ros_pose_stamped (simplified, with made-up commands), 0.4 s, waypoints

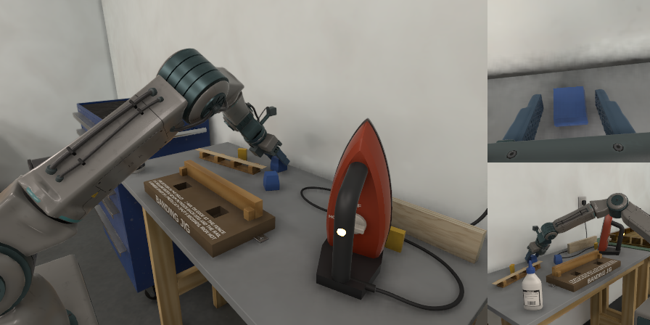R 793 198 41, 69 -2 -72, -3 -100 0, 60. Base. Camera 159 -467 364, 56 76 -34, 80 -60 -2
pose: {position: {x: 0.7925, y: 0.1979, z: 0.0407}, orientation: {x: 0.928, y: -0.012, z: 0.373, w: 0.007}}
gripper: {position: 0.0599}
base: {forward: 0.0000, left: 0.0000, turn_left: 0.000}

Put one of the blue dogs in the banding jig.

pose: {position: {x: 0.7934, y: 0.1979, z: 0.0369}, orientation: {x: 0.927, y: -0.011, z: 0.376, w: 0.009}}
gripper: {position: 0.0199}
base: {forward: -0.0002, left: 0.0000, turn_left: 0.000}
